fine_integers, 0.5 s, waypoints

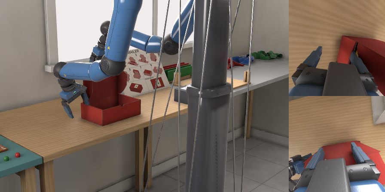R 579 59 226, 34 5 -94, 13 -99 0, 90. L 504 219 71, 11 -40 -91, 12 -90 41, 94. Base. Camera -1184 1132 675, 76 -59 -27, -61 -79 1
57936,5864,22638,-30621,-2041,-5429,8990,50433,21898,7051,27118,1937,1164,9400,0,0,0

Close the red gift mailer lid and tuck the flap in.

50613,4848,21333,-30314,-2018,-6690,8995,50339,21879,6645,27323,1930,1154,9400,11,-9,-2
